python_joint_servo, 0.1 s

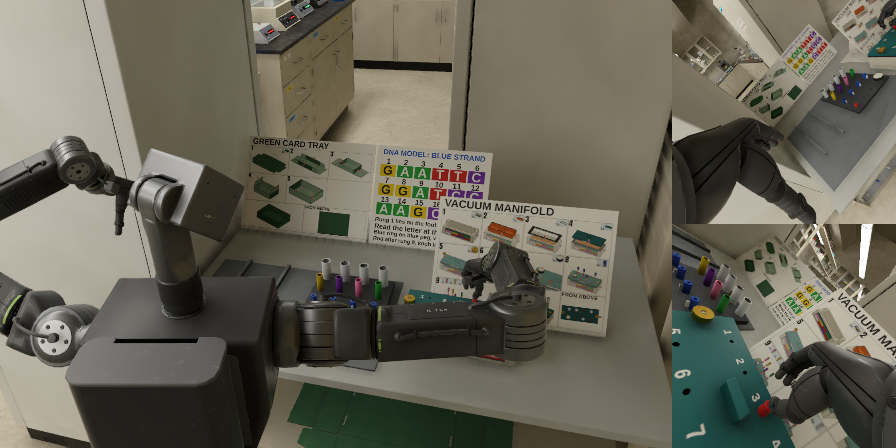R joints 51 94 -65 90 114 -34 -31, 478 -523 922, 14 3 -99, 96 24 14, 22, tips 12 24 103, 20 58 105, 5 59 105, -8 34 55, -18 32 50. L joints 145 68 -107 126 106 -75 35, 396 208 1174, 0 0 -100, -91 42 0, 81, tips 13 10 103, 18 -89 104, 3 -90 105, -11 -90 102, -24 -88 86. Torso joints 684. Base. Camera -673 -292 1780, 86 6 -50, 5 -100 -4
right.servo_j([0.891, 1.632, -1.131, 1.565, 1.995, -0.601, -0.542])
right.gripper.move(0.022)
right.move_thumb(0.012, 0.024, 0.103)
right.move_index(0.020, 0.058, 0.105)
right.move_middle(0.005, 0.059, 0.105)
right.move_ring(-0.008, 0.034, 0.055)
right.move_little(-0.018, 0.032, 0.050)
left.servo_j([2.530, 1.190, -1.867, 2.198, 1.845, -1.313, 0.608])
left.gripper.move(0.081)
left.move_thumb(0.013, 0.010, 0.103)
left.move_index(0.018, -0.089, 0.104)
left.move_middle(0.003, -0.090, 0.105)
left.move_ring(-0.011, -0.090, 0.102)
left.move_little(-0.024, -0.088, 0.086)
torso.move(0.684)
base.move(0.000, 0.000, 0.000)

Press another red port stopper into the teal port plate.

right.servo_j([0.884, 1.613, -1.144, 1.541, 2.017, -0.586, -0.574])
right.gripper.move(0.028)
right.move_thumb(0.013, 0.018, 0.105)
right.move_middle(0.005, 0.058, 0.106)
right.move_little(-0.018, 0.033, 0.049)
left.servo_j([2.528, 1.181, -1.867, 2.190, 1.846, -1.312, 0.608])
torso.move(0.683)
base.move(0.000, 0.000, 0.001)
